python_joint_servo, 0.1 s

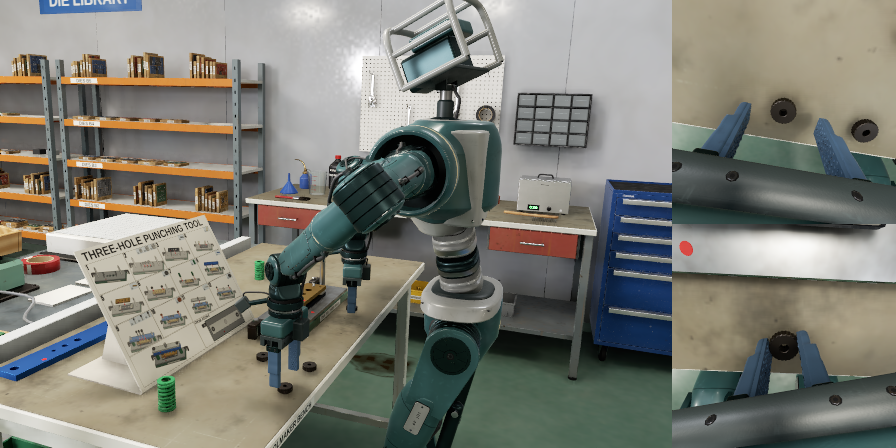R joints 77 15 -118 121 -119 71 -82, 247 -28 34, 1 0 -100, 27 -96 0, 28. L joints 71 96 -112 127 -117 57 38, 238 397 42, 0 0 -100, -3 -100 0, 68. Torso joints 471. Base. Camera -210 1334 561, 34 -92 -21, -94 -35 2
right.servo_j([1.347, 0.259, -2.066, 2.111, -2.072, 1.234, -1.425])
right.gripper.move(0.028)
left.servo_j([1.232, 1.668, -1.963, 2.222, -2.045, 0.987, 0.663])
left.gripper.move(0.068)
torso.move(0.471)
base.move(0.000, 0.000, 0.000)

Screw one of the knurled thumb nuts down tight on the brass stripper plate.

right.servo_j([1.453, 0.308, -2.040, 2.125, -1.958, 1.212, -1.663])
right.gripper.move(0.000)
